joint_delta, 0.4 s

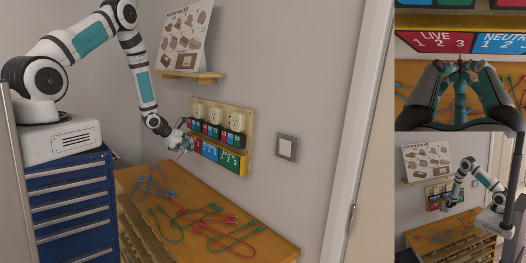R joints -3 49 115 -146 33 -48, 668 -46 197, 67 -28 -69, -74 -33 -59, 15, tips 0 -18 147, 18 -6 147, 4 6 142, 12 -17 94, -9 -5 143. Torso joints 942. Camera -250 -697 593, 81 53 -26, 55 -84 2

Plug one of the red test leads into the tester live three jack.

R502503494501496497502i500500500m488489488r500500500l511508492
